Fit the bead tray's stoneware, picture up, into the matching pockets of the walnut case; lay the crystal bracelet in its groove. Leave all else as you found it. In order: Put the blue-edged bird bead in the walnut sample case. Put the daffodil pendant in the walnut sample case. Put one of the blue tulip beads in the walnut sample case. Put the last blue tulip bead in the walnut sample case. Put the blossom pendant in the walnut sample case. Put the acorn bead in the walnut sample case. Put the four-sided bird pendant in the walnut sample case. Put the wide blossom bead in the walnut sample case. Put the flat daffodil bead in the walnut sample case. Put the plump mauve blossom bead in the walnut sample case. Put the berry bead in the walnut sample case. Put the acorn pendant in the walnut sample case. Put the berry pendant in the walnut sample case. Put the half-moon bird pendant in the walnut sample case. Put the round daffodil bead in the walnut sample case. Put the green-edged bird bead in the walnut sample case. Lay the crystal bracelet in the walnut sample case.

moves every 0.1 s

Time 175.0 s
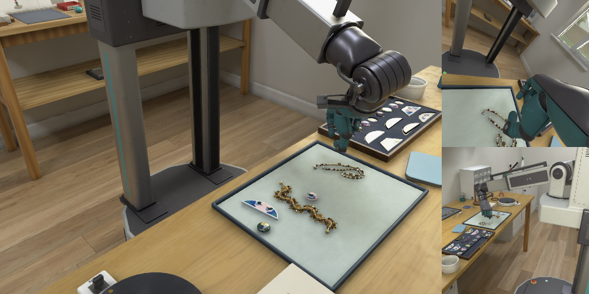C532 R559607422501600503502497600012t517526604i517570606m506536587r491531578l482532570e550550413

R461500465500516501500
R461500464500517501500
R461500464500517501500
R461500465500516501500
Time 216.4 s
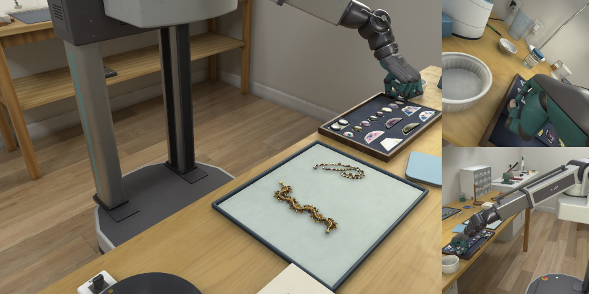C532 R629616499503600498568496427000t518533604i518563605m507532570r492528564l483531556e583558518

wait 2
R499500498
R497501498
R497502498500499501500
R498504498
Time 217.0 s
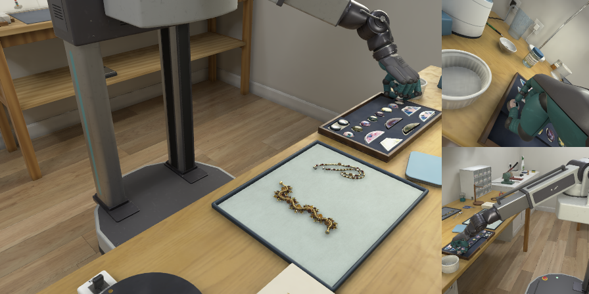C532 R628617498502600498569497428000t518533604i518563605m507532570r492528564l483531556e582558518

R499505498500500500500
R500505499
hold
hold
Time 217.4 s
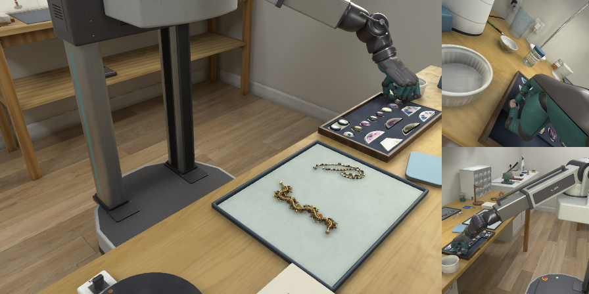C532 R628619498502600497569497427000t518533604i518563605m507532570r492528564l483531556e582560518

R500500499
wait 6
Rt500502499i501496498r500500499
Rt500500499i500501500r500500499l499500500
Rt500499500r499500500l499500500
Rt500499500r499500500l501500500
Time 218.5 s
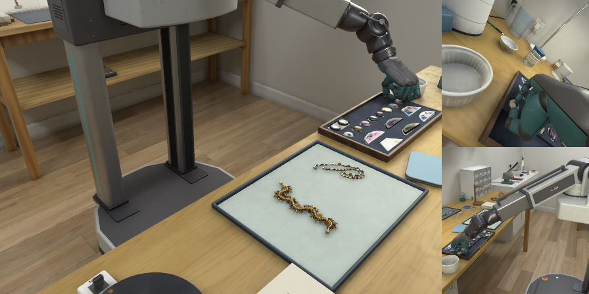C532 R628619498502600497569497428000t518532603i518563605m507532570r492528564l482531556e582559518

Rt500498500i500501500r500500501l501500500
Rt500498500i499502500r501500500
Rt500497500i499504501
Rt500498500i499504501
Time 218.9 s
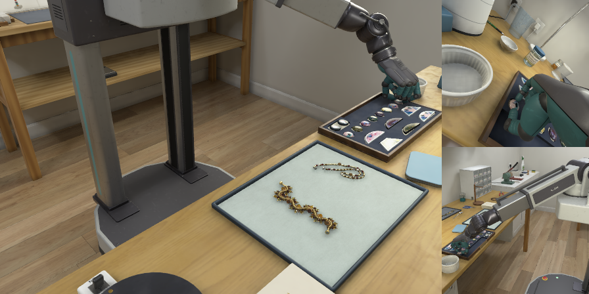C532 R628619498502600497569497428003t518530603i518564605m507532570r492528564l482531556e582559518

Ri499505501
Ri499504501
R501500498i499503501
R502500497
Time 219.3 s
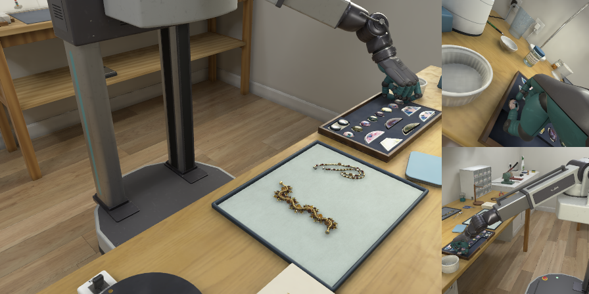C532 R628618498502600497569497428006t518529603i517568605m507532570r492528564l482531556e582559518

Ri500501501
hold
hold
hold
R500491497
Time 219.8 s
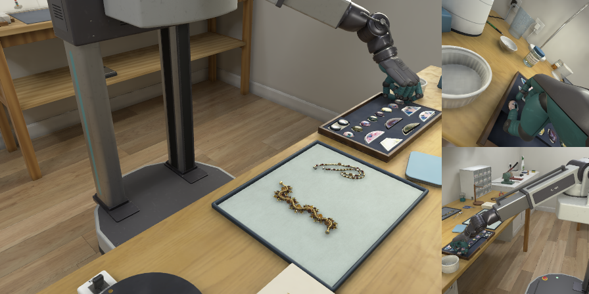C532 R628618498502600497569497428006t518529603i518568606m507532570r492528564l482531556e582559517

R500482493501500501500i500500501
R497480479504500503500i500499500m500501507r500500503l500500502
R494484464506500505500i500498499m500501511r499502506l500500509
R493490454506500506500m499503513r499502509
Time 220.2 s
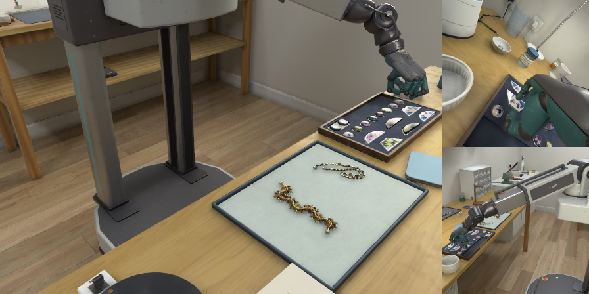C532 R627611490498600502569503427006t518529603i518568606m507532575r492529567l482531559e583552509

R492496450506500506500r499502509l500501509
R492501449506500506500m500501503r500501507
R493504452506500506500m500501503r500501503l500502504
R494509463505500505500m500501503r500501502l500501502
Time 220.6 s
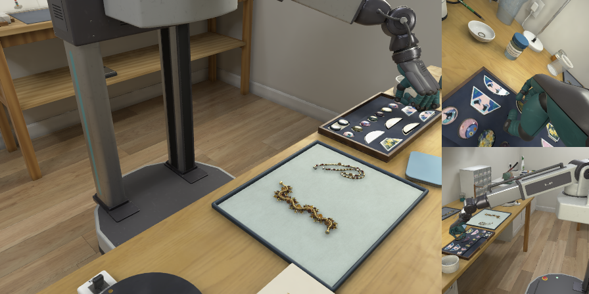C532 R624611469489599512568516428007t518529603i518567605m507534583r491531577l482532567e585549487

R496513476503500503500l500501503
R498510488m500501502l500500502
Rm500501501
R499501499500500500500l500500501
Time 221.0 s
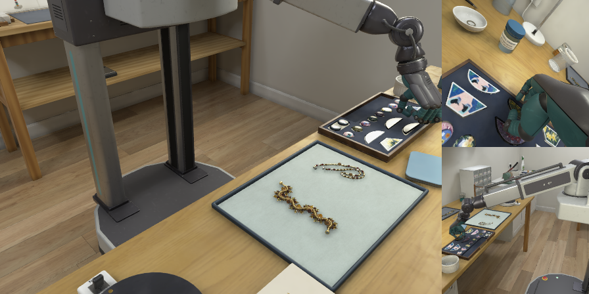C532 R623615463486598514568520429007t518529603i518567605m507536586r491531578l482532570e585552480

Rl500500501
hold
hold
R500501500
R499503500
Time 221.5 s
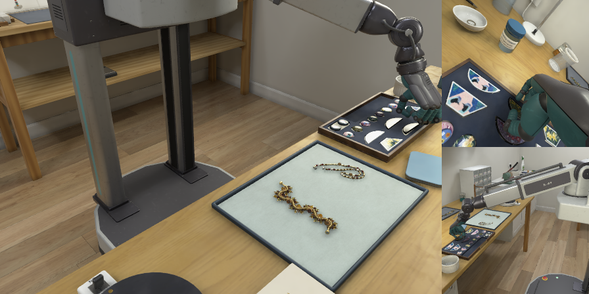C532 R622615463486598514568520429007t518529603i518567605m507536586r491531578l482532570e585552480

R499504500
R500505499
R500505499
R498503501
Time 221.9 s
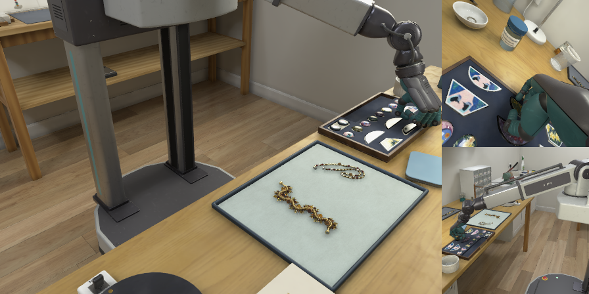C532 R622617463486598514568520429007t518529603i518567605m507536586r491531578l482532570e585554481

R497500502
R498500502
R499500500
hold
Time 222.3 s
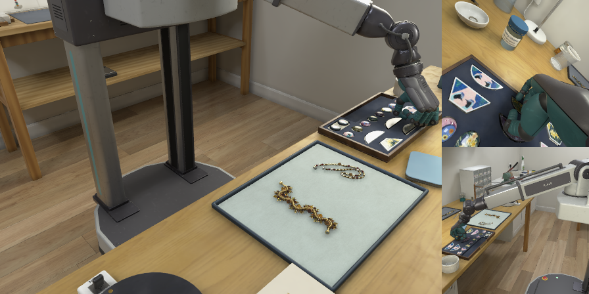C532 R621617464486598514568520429007t518529603i518567605m507536586r491531578l482532570e584554481

hold
hold
hold
R498495497
R496490493
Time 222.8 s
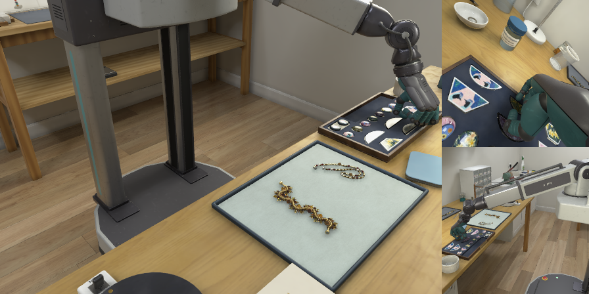C532 R621616463486598514568520429007t518529603i518567605m507536586r491531578l482532570e584554481

R492491486
R488494480
R487497479
R489499483
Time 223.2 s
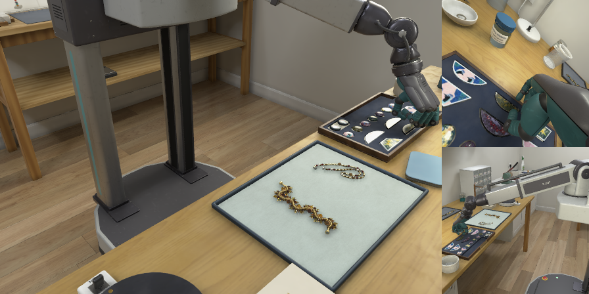C532 R616614456486598515568520429007t518529603i518567605m507536586r491531578l482532570e580551475

R494500489
R498501496
hold
hold
hold
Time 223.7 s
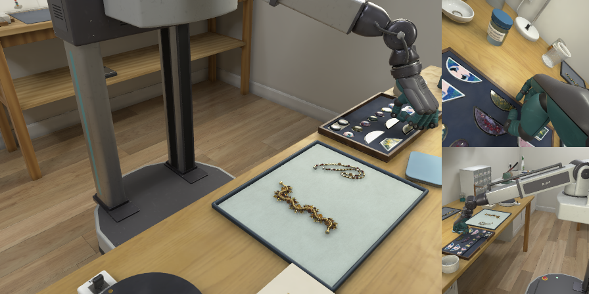C532 R615614454486598514568520429007t518529603i518567605m507536586r491531578l482532570e579551473

R497490496500498500500t499496500i499503500
R493482492500496500500
R484483480499491499500i500503500
R475488469498486498500
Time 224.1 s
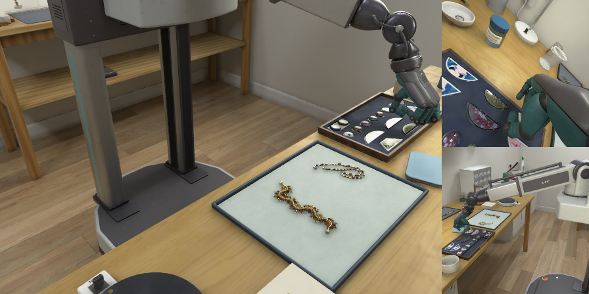C532 R612609450486598513573519434012t517525603i517570605m507536587r491531578l482532570e575547470

R468494462498483497500
R466498460498482497500
R466500459499482497500
R466500459499482497500
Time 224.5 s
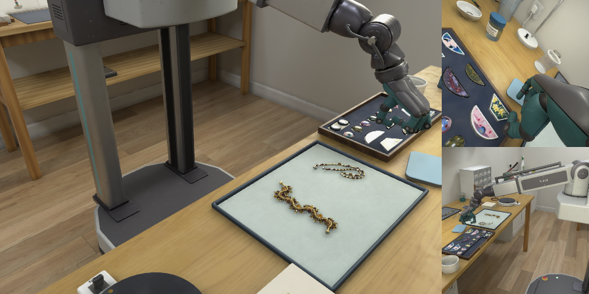C532 R598607434488599507588514455013t517525603i518570605m507536587r491531578l482532570e559546454

R465500458498481497500
R466500459498481497500
R466500459499482498500
R465500458499482498500
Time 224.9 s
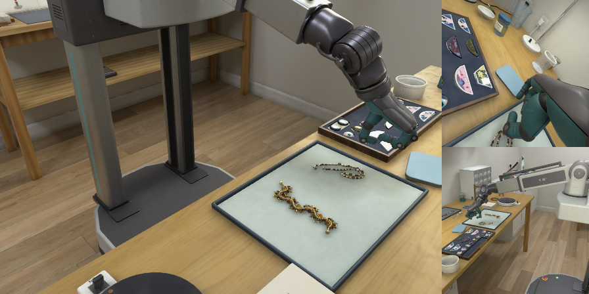C532 R584607416491600502598509480013t517525603i518570605m507536587r491531578l482532570e544547434

R466500458499482497500
R466500459500481497500
R466501459500481497500
R466501459500482497500
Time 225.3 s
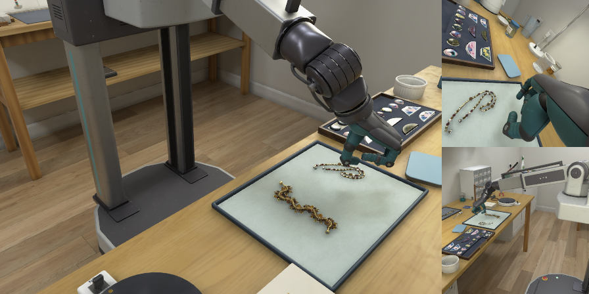C532 R569607399496600500600504508013t517525603i518570605m507536587r491531578l482532570e531548413

R466501459501482498500
R466501459501482498500
R467506460501482497500
R470513464501483498500
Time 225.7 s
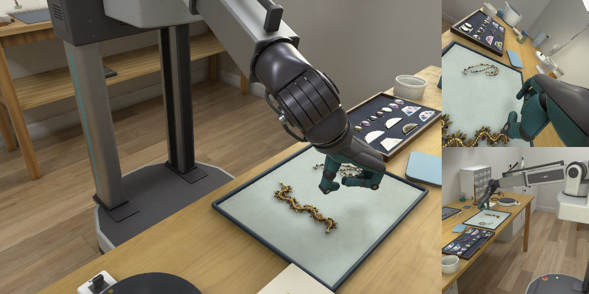C532 R555608382501600500594499534013t517525603i518570605m507536587r491531578l482532570e520551390

R480520475501487499500
R490524487501491499500
R497518496500495500500
R500509499
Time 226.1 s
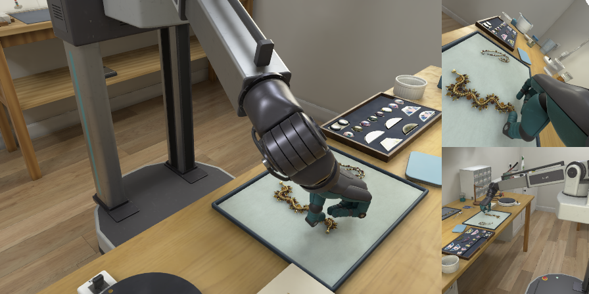C532 R549617375503600502588496548013t517525603i518570605m507536587r491531578l482532570e516559379

R500503500
R500501500500500500500
hold
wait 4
R501500500
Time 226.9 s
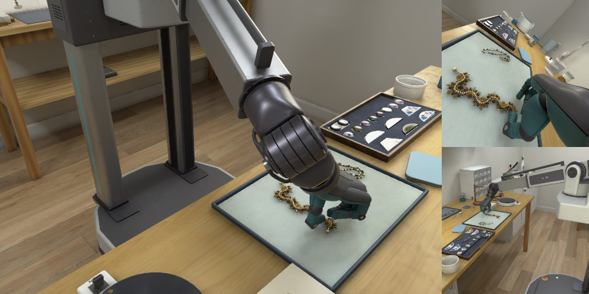C532 R549617375503600502588497548013t517525603i518570605m507536587r491531578l482532570e516560379

hold
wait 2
R500501500
R500504500
R501506500
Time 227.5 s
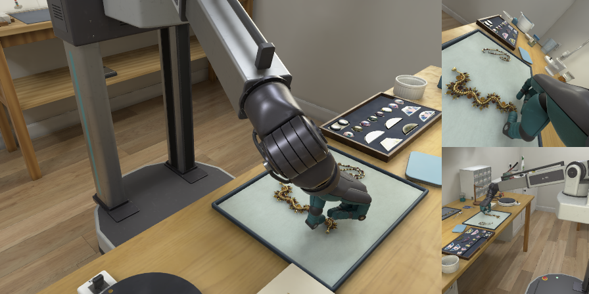C532 R549618375503600501588497548013t517525603i518570605m507536587r491531578l482532570e516561379

R501506499
R500506500
R500506500
R500505500
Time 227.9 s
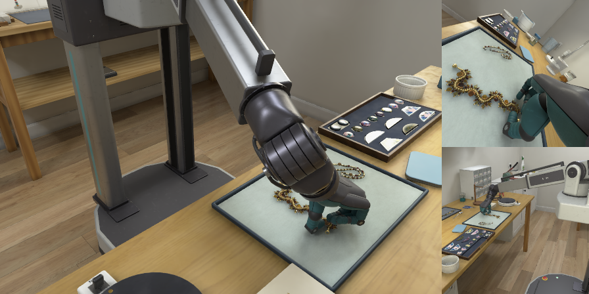C532 R549621375503600502588497548013t517525603i518570605m507536587r491531578l482532570e517563379

R500503499
hold
R500501500
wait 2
Rt500504500i500496500
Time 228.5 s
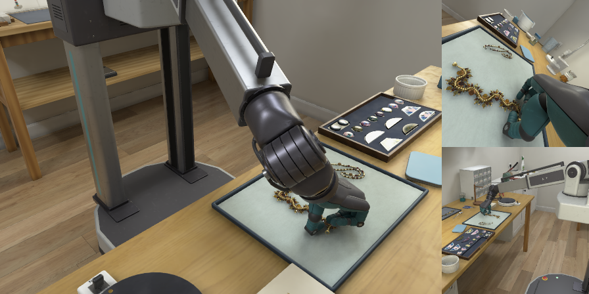C532 R549621375503600502588497548013t517525603i518570605m507536587r491531578l482532570e517564379

hold
Ri500496500
Rt501503501i501496500
R500501499i501496500
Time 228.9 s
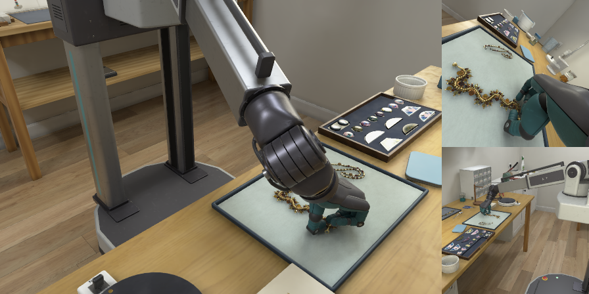C532 R549621375503600502588497548006t517529604i518565605m507536586r491531578l482532570e517564379

Ri500496500
Rt500503500i500495499
Rt500503500i500495499
Rt500501500i500499500
